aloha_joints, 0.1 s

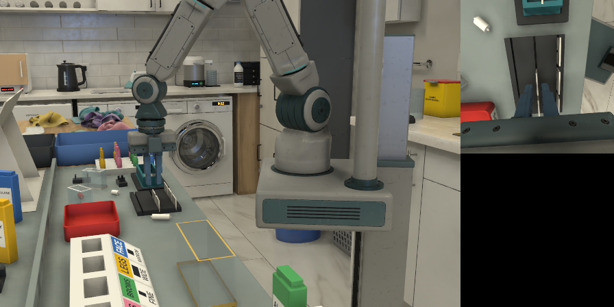R joints -45 25 -31 127 23 33 62, 429 124 63, 0 0 -100, -90 -43 0, 13. Torso joints 537. Base. Camera 110 1258 381, 11 -97 -21, -99 -11 -1
[-0.781, 0.430, -0.533, 2.220, 0.402, 0.580, 1.074, 0.12, 0.537, 0.000, 0.000, 0.000]

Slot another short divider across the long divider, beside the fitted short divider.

[-0.777, 0.449, -0.523, 2.225, 0.427, 0.559, 1.090, 0.12, 0.537, 0.000, 0.000, 0.000]
